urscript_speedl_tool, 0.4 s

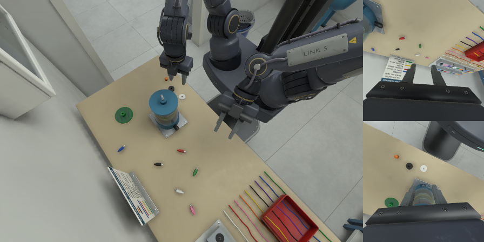R -31 569 428, 0 100 0, 92 0 -40, 45. L 127 540 192, -33 77 -55, 86 0 -51, 41. Base. Camera 746, -3 92 39, 100 3 0

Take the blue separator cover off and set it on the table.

speedl(in_tool([-0.138, -0.014, -0.151, 0.00, 0.00, 0.00]), a=5) # right
rq_move(151) # right
speedl(in_tool([0.000, 0.000, 0.000, 0.00, 0.00, 0.00]), a=5) # left
rq_move(161) # left
set_base([0.000, 0.000, 0.000])
